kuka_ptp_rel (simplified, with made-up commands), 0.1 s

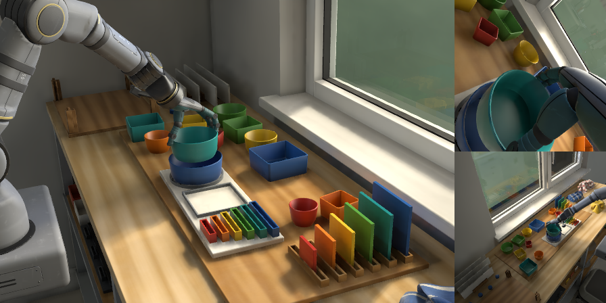R joints -6 26 27 106 -62 23 62, 517 221 128, 5 -4 -100, 96 26 3, 81, tips 14 -23 97, 18 99 98, 3 99 100. Torso joints 536. Base. Camera 134 -1038 651, 32 86 -39, 93 -36 -4

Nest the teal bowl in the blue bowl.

PTP_REL {A1 0.32, A2 0.10, A3 0.24, A4 -0.08, A5 0.46, A6 -0.02, A7 -0.50}
